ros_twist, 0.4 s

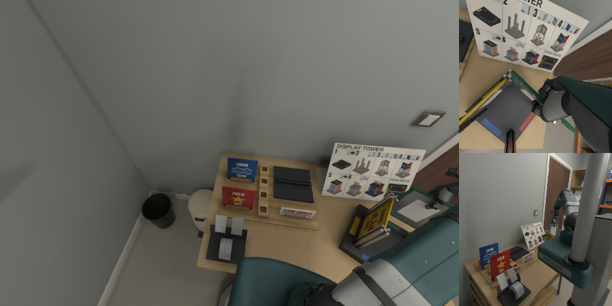R 498 -411 287, -56 22 -80, 74 -28 -60, 0, tips 19 61 113, 23 70 92, 5 73 97. Base. Head 18 50. Camera 13 196 937, 61 20 -77, 30 -95 0

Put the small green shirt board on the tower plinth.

twist: {linear: {x: 0.001, y: 0.000, z: -0.148}, angular: {x: 0.00, y: 0.00, z: 0.00}}
gripper: {position: 0.000}
thumb: {thumb_x: 0.007, thumb_y: -0.001, thumb_z: 0.000}
index: {index_x: 0.000, index_y: 0.000, index_z: 0.000}
middle: {middle_x: 0.000, middle_y: 0.000, middle_z: 0.000}
cmd_vel: {linear: {x: 0.000, y: 0.000}, angular: {z: 0.000}}
head: {pan: 0.00, tilt: 0.00}
